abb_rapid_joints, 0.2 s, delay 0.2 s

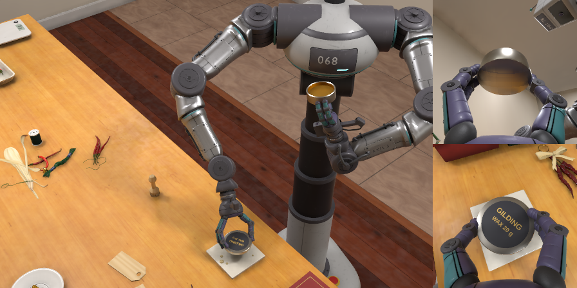R joints 69 47 70 82 17 17 -23, 452 -200 43, 69 27 -68, 44 -89 9, 56, tips 0 -35 96, 8 31 97, -8 35 97. L joints 73 14 72 86 -112 93 103, 308 -33 359, -3 -35 94, -100 4 -1, 51, tips 0 31 96, 8 -31 97, -8 -31 97. Torso joints 484. Camera 1211 -114 994, -75 -12 -65, -13 99 -4
T_ROB_R: MoveAbsJ [69.1,47.3,70.3,82.3,17.0,16.6,-23.2], vmax, fine, tool0;
T_ROB_R: g_MoveTo 56.0;
T_ROB_R: Set_thumb [0.0,-34.5,95.5];
T_ROB_R: Set_index [7.6,30.5,97.0];
T_ROB_R: Set_middle [-7.6,35.0,96.6];
T_ROB_L: MoveAbsJ [73.3,14.1,71.8,86.4,-111.6,92.8,102.7], vmax, fine, tool0;
T_ROB_L: g_MoveTo 50.7;
T_ROB_L: Set_thumb [0.0,31.0,95.7];
T_ROB_L: Set_index [7.6,-30.9,96.7];
T_ROB_L: Set_middle [-7.6,-31.0,96.8];
Set_torso [483.8];

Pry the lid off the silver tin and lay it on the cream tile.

T_ROB_R: MoveAbsJ [64.2,44.6,73.3,76.3,13.4,14.0,-21.9], vmax, fine, tool0;
T_ROB_R: g_MoveTo 41.5;
T_ROB_R: Set_thumb [0.0,9.5,78.5];
T_ROB_R: Set_index [7.6,-8.9,80.8];
T_ROB_R: Set_middle [-7.6,-2.5,86.8];
T_ROB_L: g_MoveTo 35.7;
T_ROB_L: Set_thumb [0.0,-10.5,74.9];
T_ROB_L: Set_index [7.6,6.0,83.9];
T_ROB_L: Set_middle [-7.6,6.5,83.9];
